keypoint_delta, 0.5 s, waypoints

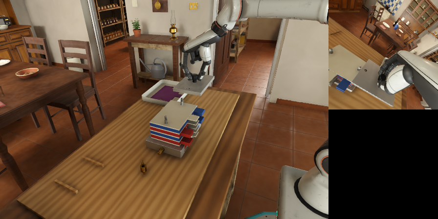R 113 342 826, 0 100 0, -89 0 46, 18, tips 22 48 176, 34 85 177, 9 89 178, -15 61 79, -31 60 72. Base. Camera 566, -3 52 85, 100 5 0

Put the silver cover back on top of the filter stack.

R411484366487499506513499492t504537485i496482493m499480491r500501500l501500500 B500500500
